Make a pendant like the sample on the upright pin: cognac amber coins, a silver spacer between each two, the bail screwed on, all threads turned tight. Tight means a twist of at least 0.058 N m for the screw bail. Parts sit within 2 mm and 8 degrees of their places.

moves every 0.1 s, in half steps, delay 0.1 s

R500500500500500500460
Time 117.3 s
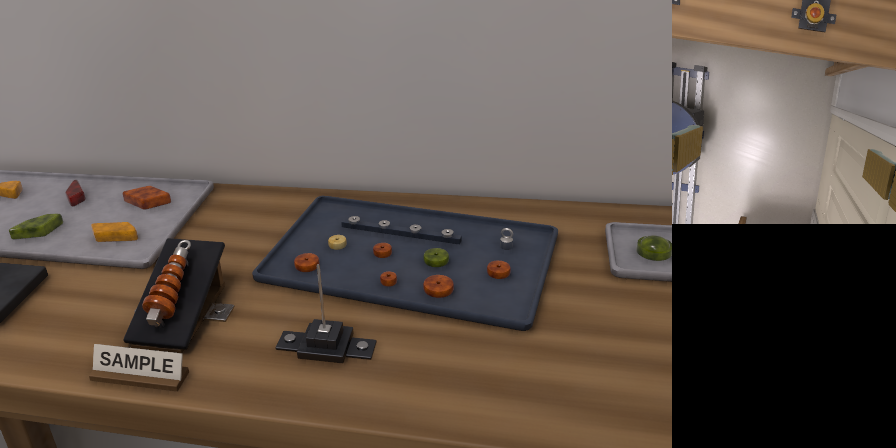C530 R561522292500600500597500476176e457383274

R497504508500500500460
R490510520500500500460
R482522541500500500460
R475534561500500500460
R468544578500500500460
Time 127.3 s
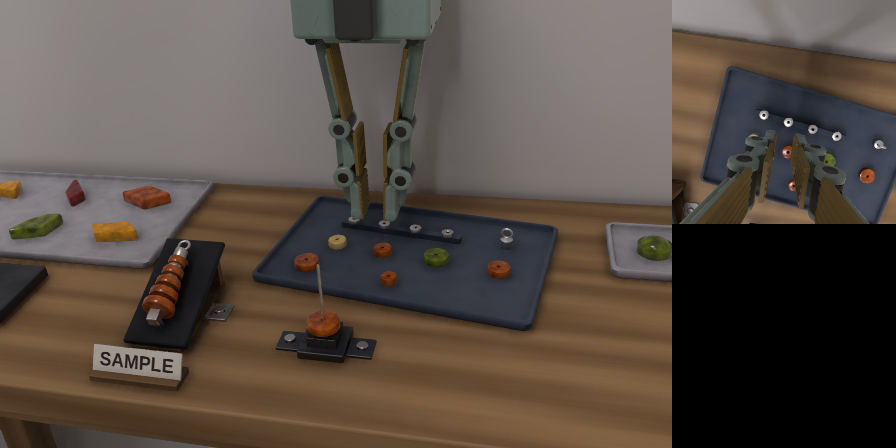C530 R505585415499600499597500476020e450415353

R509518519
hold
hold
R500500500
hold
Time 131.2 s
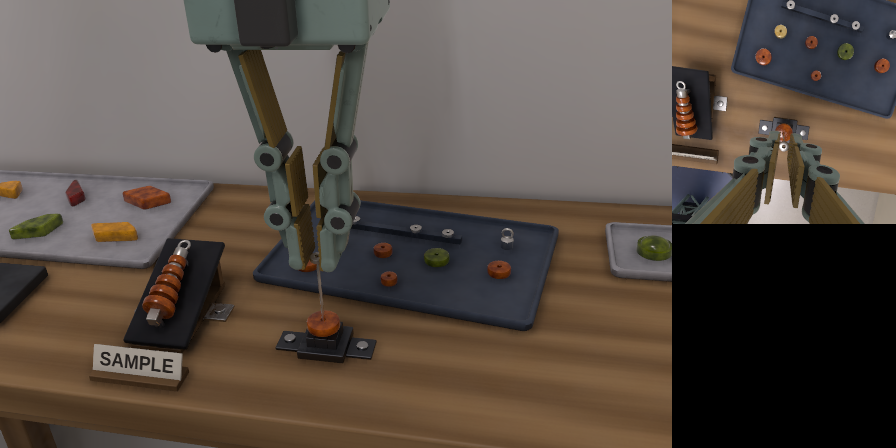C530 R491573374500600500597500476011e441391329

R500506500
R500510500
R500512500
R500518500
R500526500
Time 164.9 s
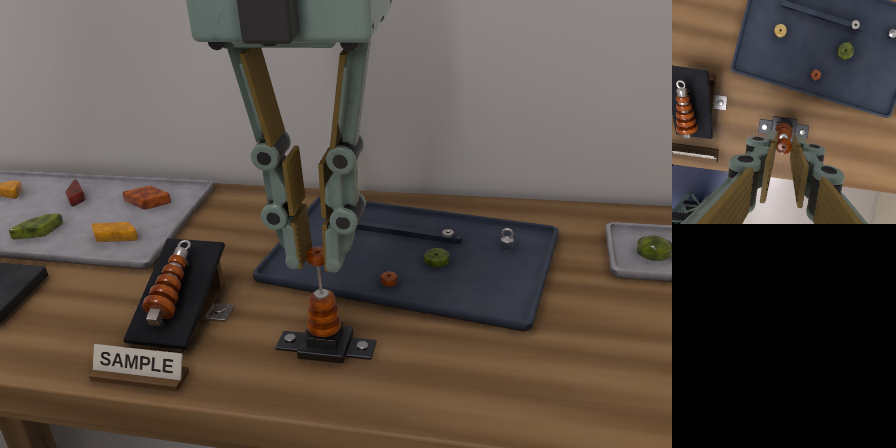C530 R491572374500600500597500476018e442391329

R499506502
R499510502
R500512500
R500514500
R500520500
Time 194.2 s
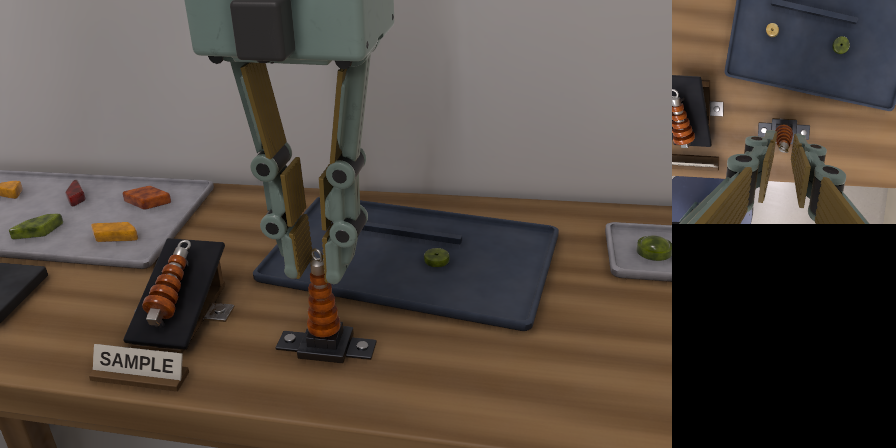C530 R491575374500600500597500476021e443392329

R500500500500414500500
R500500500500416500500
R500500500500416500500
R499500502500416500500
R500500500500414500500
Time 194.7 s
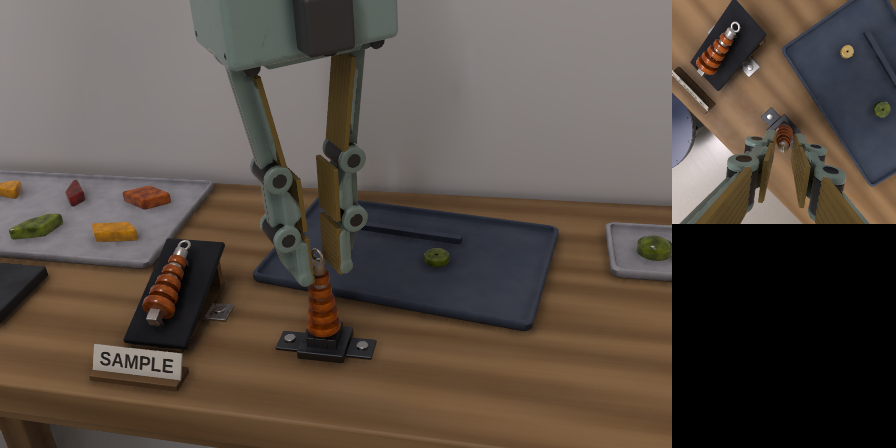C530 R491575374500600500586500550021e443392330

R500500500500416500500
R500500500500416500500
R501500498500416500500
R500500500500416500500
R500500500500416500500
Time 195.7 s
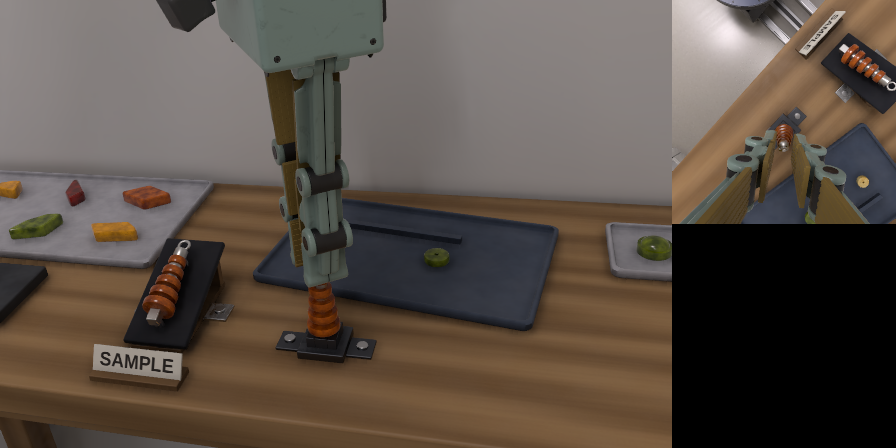C530 R491575374500600500459500591021e443392330

R500500500500482500500
R500500500500498500500
R500500500500516500500
R500500500500532500500
R500500500500554500496
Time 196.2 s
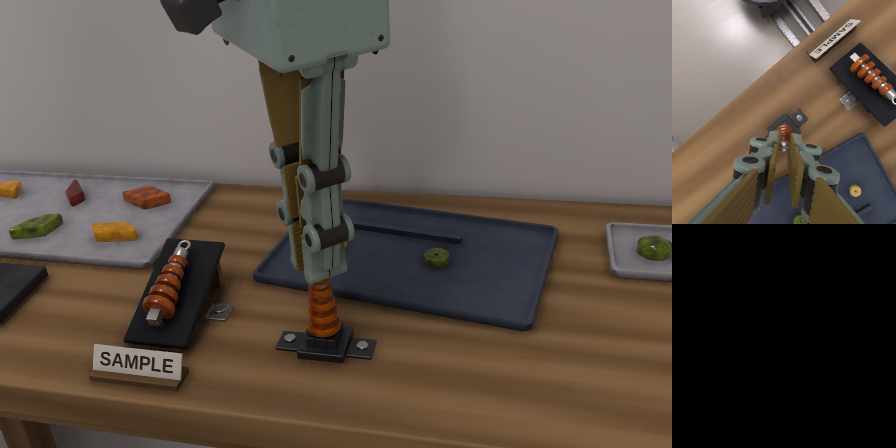C530 R491575374500600500455500589011e443392330

R500500500500574500500
R500500500500584500500
R500500500500584500500
R500500500500584500500
R500500500500584500500
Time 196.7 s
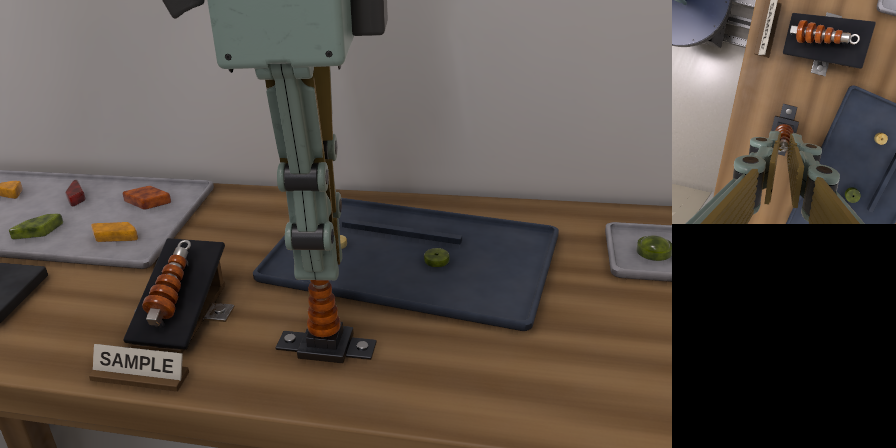C530 R491575374500600500521500598011e443392330

R500500500500584500500
R500500500500584500500
R500500500500586500500
R500500500500586500500
R500500500500584500500
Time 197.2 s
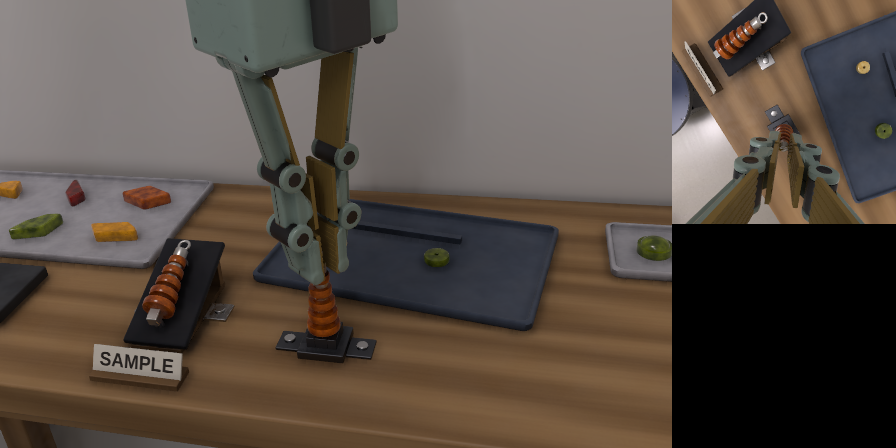C530 R491575374500600500583500556011e443392330

R500500500500584500500
R500500500500584500500
R500500500500584500500
R500500500501584498500
R500500500501584498500
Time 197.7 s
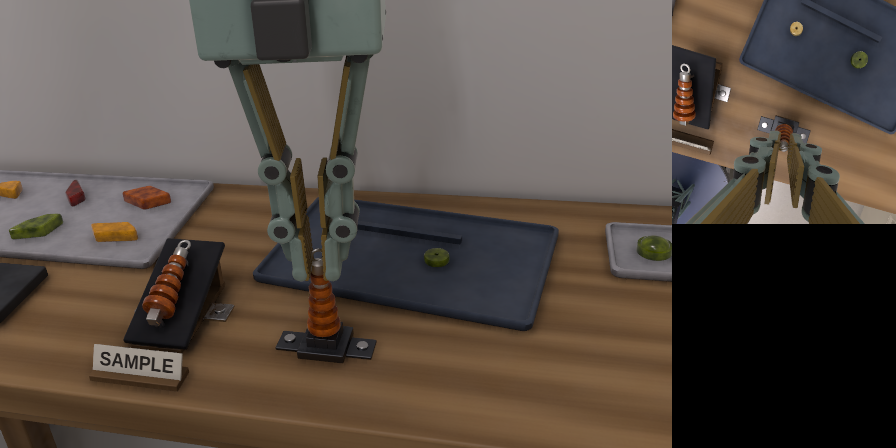C530 R491575374500600500599500483011e443392330

R500500500500584500500
R502500501500584500500
R502500501500584500500
R500500500500584500500
R500500500500584500500
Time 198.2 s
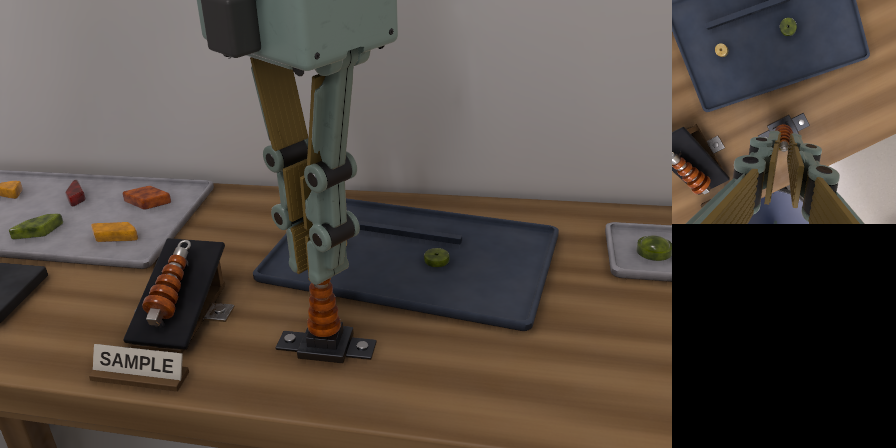C530 R491575374500600500560500420011e443392330

R500500500500584500500
R500500500500584500500
R500500500500584500500
R500500500501584498500
R500500500501584498500
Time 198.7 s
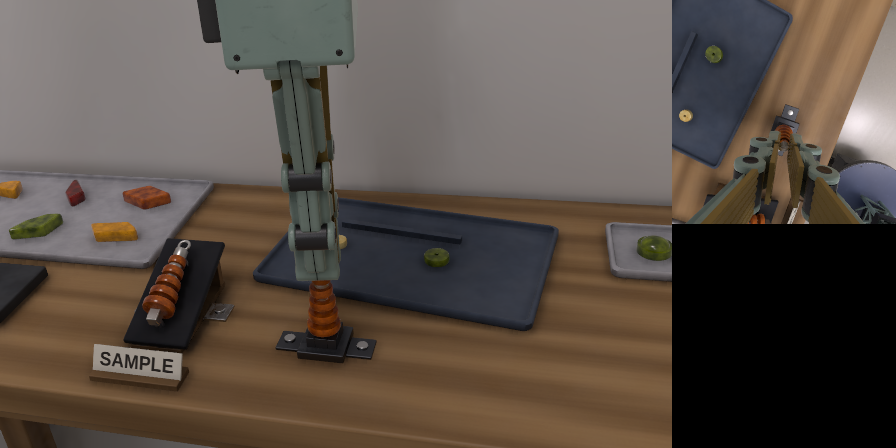C530 R491575374500600500488500401011e443392330

R500500500500586500500
R500500500500584500500
R500500500500584500500
R500500500500584500500
R500500500500586500500
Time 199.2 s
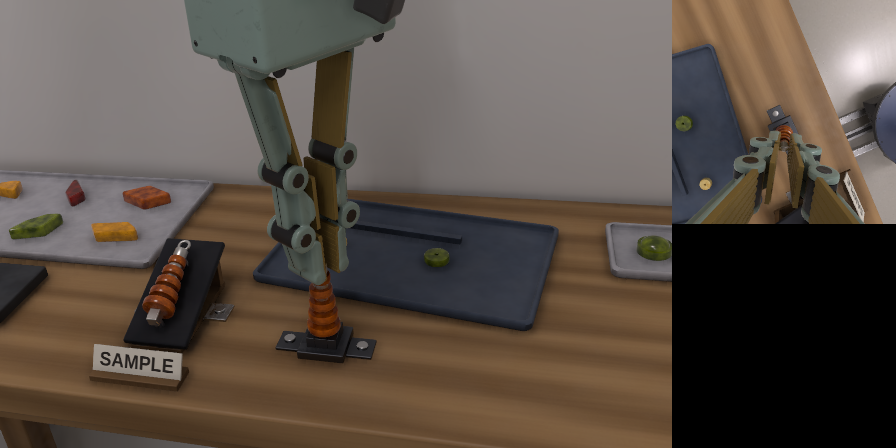C530 R491575374500600500423500437011e443392330

R500500500500584500500
R500500500501584498500
R500500500500584500500
R500500500500584500500
R500500500500578500500
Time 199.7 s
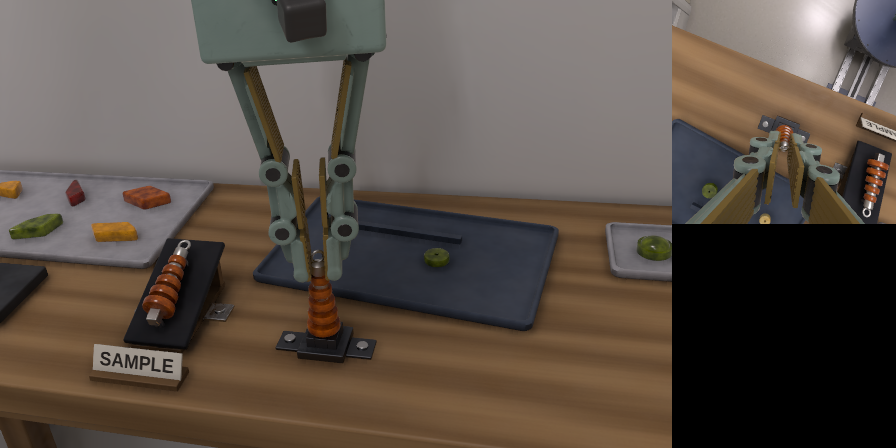C530 R491575374500600500400500508011e443392330

R500500500501572498500
R500500500500556500500
R500500500500538500510
R500500500500520500509
R500500500500508500500
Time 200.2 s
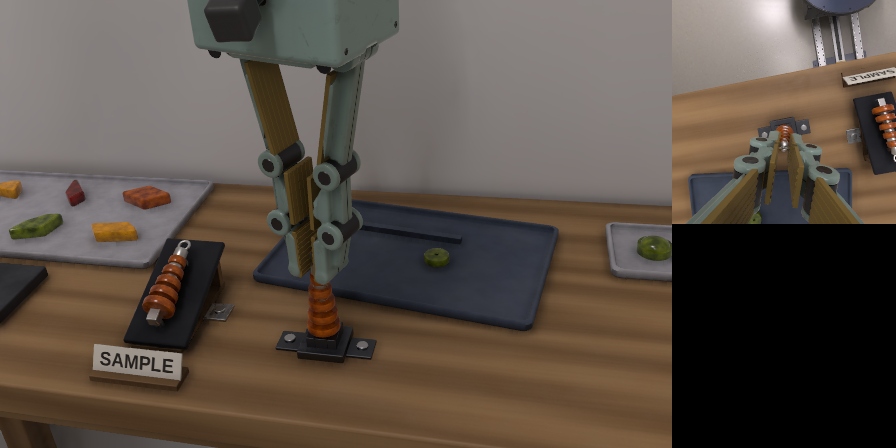C530 R491575374500600500417500556011e443392330

hold
hold
hold
hold
hold
R500500500500484500500
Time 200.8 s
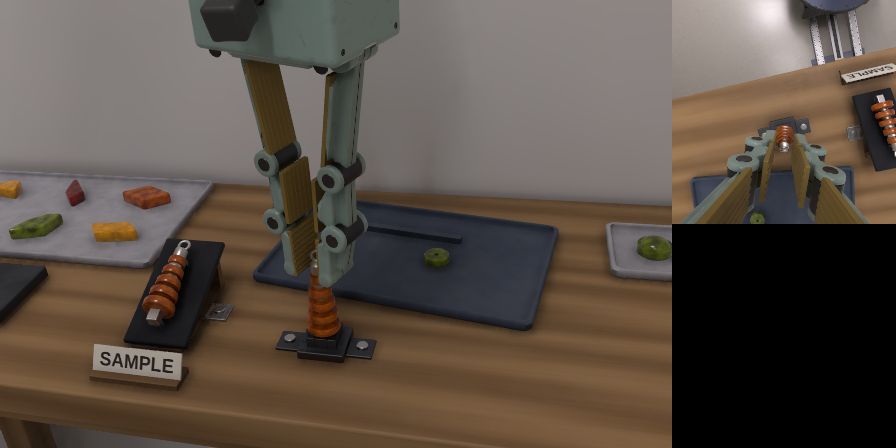C530 R491575374500600500418500557020e443392330

R500500500500466500500
R500500500500444500500
R500500500500426500500
R500500500500418500500
R500500500500416500500
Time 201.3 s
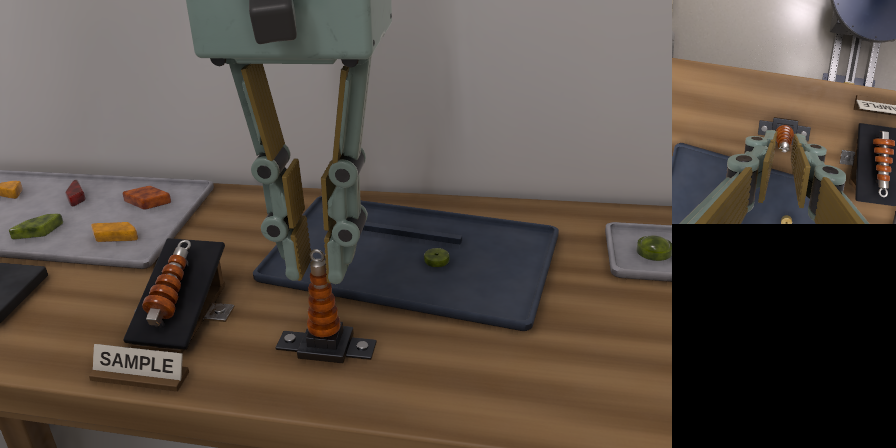C530 R491575374500600500401500516020e443392330

R500500500500416500500
R500500500500414500500
R500500500500416500500
R500500500500416500500
R500500500500416500500
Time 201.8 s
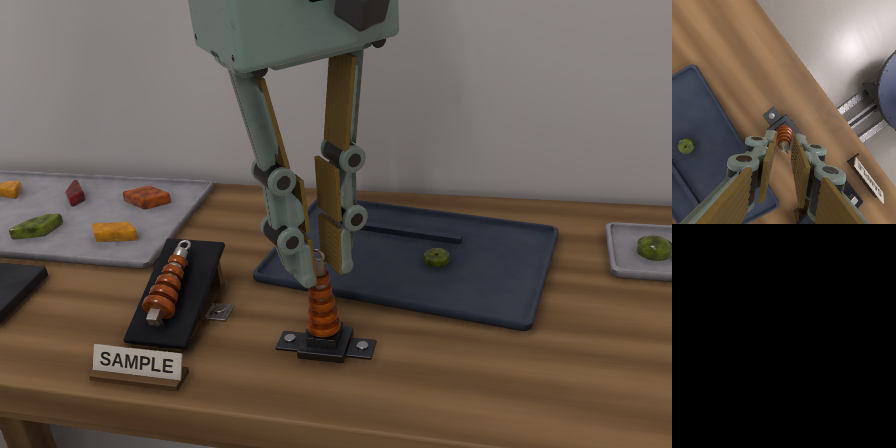C530 R491575374500600500418500443020e443392330

R500500500500416500500
R500500500500416500500
R500500500500416500500
R500500500500416500500
R500500500500416500500
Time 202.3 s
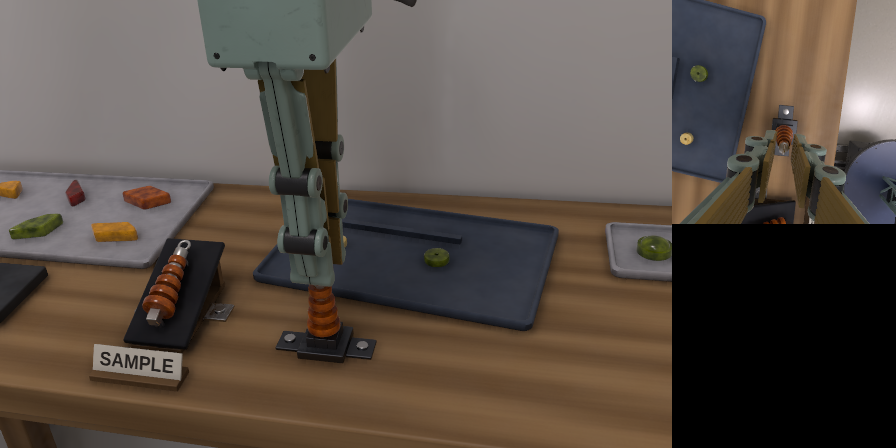C530 R491575374500600500480500402020e443392330

R500500500500416500500
R500500500500416500500
R500500500500416500500
R500500500500416500500
R500500500500416500500
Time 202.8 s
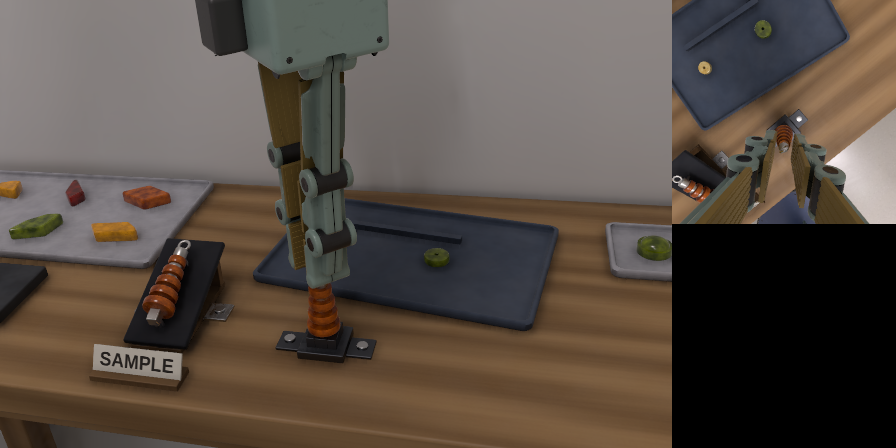C530 R491575374500600500553500415020e443392330

R500500500500416500500
R500500500500416500500
R500500500500414500500
R500500500500416500500
R500500500500416500500
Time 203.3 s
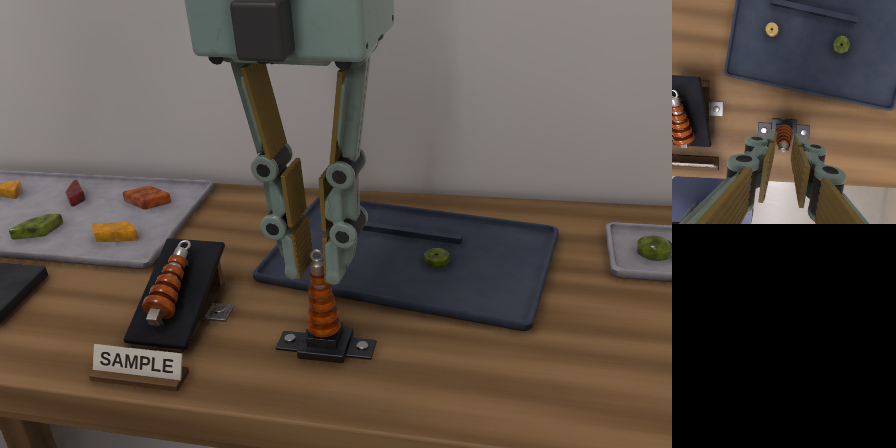C530 R491575374500600500597500476020e443392330

R500500500500416500500
R500500500500414500500
R500500500500416500500
R500500500500416500500
R500500500500416500500
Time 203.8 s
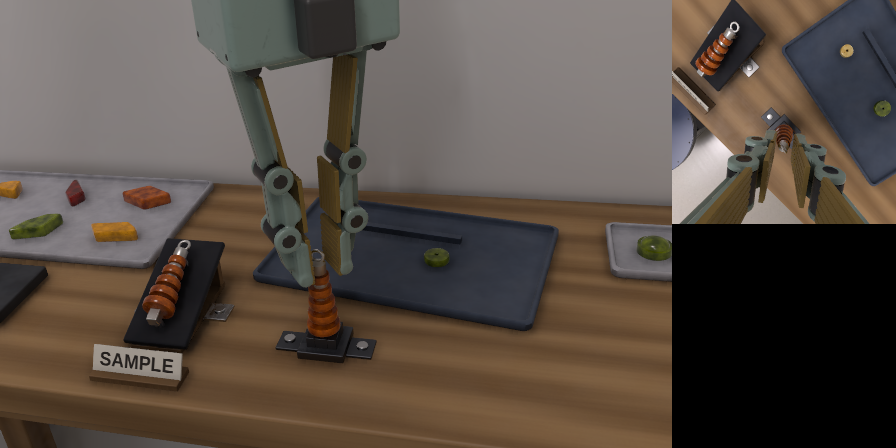C530 R491575374500600500587500549020e443392330

R500500500500416500500
R500500500500416500500
R500500500500414500500
R500500500500414500500
R500500500500416500500
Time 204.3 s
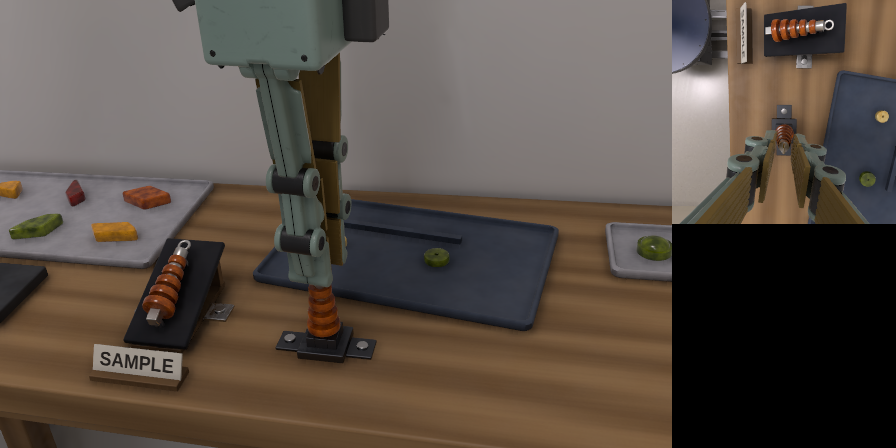C530 R491575374500600500528500596020e443392330

R500500500500418500500
R500500500500422500500
R500500500500430500500
R500500500500446500500
R500500500500464500487
